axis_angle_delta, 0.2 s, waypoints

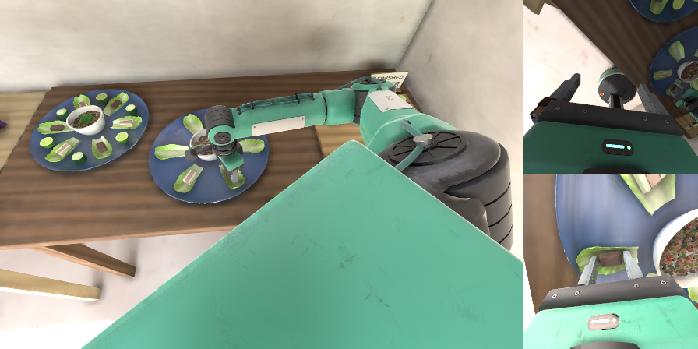R 473 -224 23, 0 0 -100, 100 -9 0, 48. L 609 203 350, 0 0 -100, 0 -100 0, 110. Head -40 58. Camera 108 -45 643, 40 -34 -85, -64 -77 0

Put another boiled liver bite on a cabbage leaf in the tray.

right position: -0.2 -0.7 3.5; rotation: -0.45 -0.79 0.42 0.1
left position: 0.0 0.1 0.0; rotation: -0.03 0.02 1.00 0.5
